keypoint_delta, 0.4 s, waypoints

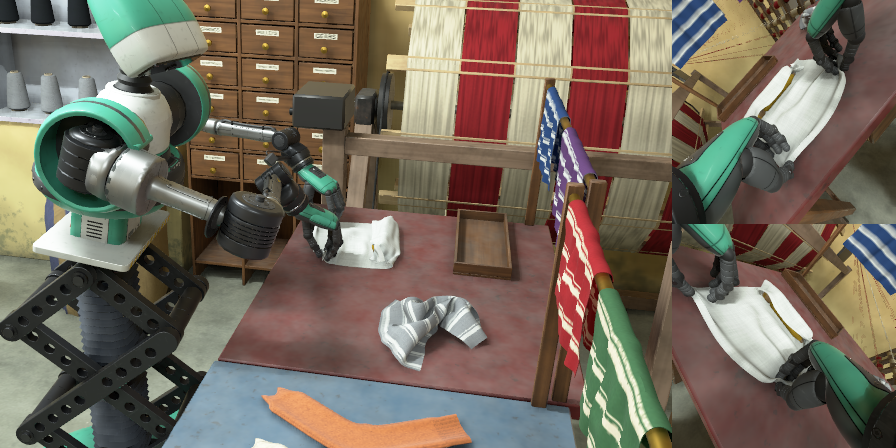R -10 699 1500, 5 100 1, 95 -6 29, 0, tips 16 42 123, 21 56 125, 4 56 125, -13 52 122, -28 54 109. L -15 700 1699, 5 100 -3, -87 6 48, 17, tips 16 -36 121, 21 -66 124, 4 -71 124, -12 -71 122, -27 -72 110. Base. Camera 1513, 1 39 92, 100 -3 0

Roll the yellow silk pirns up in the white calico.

R500501500t502516493i500490497m500496498r500500500l500500500 L504500499507500496492501504t499498500i500505500m500506500r500508500l500508500 B500500500
